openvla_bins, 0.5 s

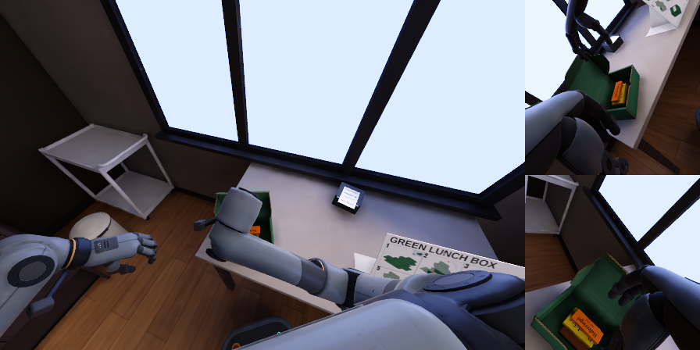R -82 138 551, 0 73 69, -20 -67 71, 73, tips 17 2 123, 28 91 125, 6 92 124, -17 92 122. L -338 244 485, -1 69 72, -79 44 -43, 31, tips 16 -23 123, 26 -70 124, 6 -71 125, -15 -71 121. Base. Head -14 46. Camera 1547, 0 -70 -72

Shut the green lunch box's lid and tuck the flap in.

107 42 161 122 121 121 216 128 125 128 128 130 128 128 130 128 128 130 127 128 128 128 128 128 128 82 128 128 128 128 128 128 128 128 128 128 128 128 128 128 128 128 128
